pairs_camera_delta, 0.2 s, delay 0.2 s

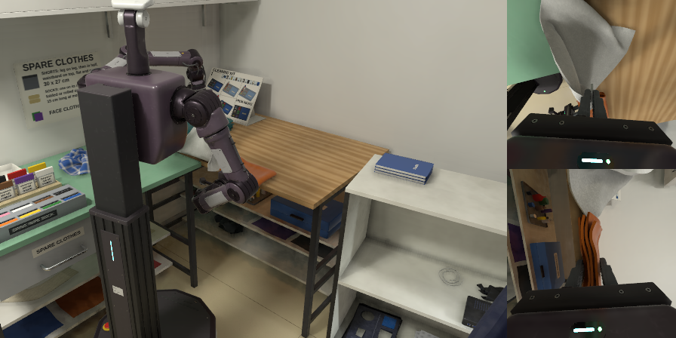R -81 26 1907, 43 -35 83, 4 -91 -40, 30. L -227 -251 2020, 21 93 31, 83 -34 45, 4. Base. Camera 1661, 2 -90 -43

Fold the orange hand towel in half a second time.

R: position x=+0 y=+1 z=+0 rotation rx=-0.1 ry=+0.0 rz=+0.0 grip=-10 | L: position x=+0 y=+0 z=+0 rotation rx=+0.0 ry=-0.1 rz=-0.1 grip=-2 | base forward=+0 left=+0 turn_left=+0.0
